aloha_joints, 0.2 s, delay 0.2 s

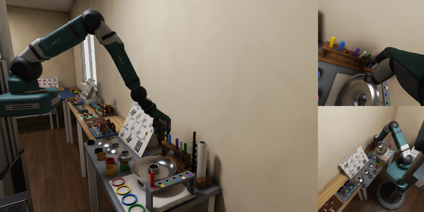R joints 13 51 104 -11 -1, 630 -118 217, -1 -1 -100, 98 -22 -1, 17, tips 15 24 124, 15 69 125, 7 43 73. Torso joints 842. Base. Camera 325 -962 564, 31 92 -22, 95 -32 0
[0.229, 0.883, 1.821, -0.200, -0.012, 0.18, 0.015, 0.024, 0.124, 0.015, 0.069, 0.125, 0.007, 0.043, 0.073, 0.842, 0.000, 0.000, 0.000]

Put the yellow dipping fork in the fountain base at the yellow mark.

[0.062, 0.954, 1.668, -0.124, 0.000, 0.18, 0.015, 0.023, 0.124, 0.015, 0.070, 0.125, 0.007, 0.043, 0.073, 0.842, 0.000, 0.000, 0.000]
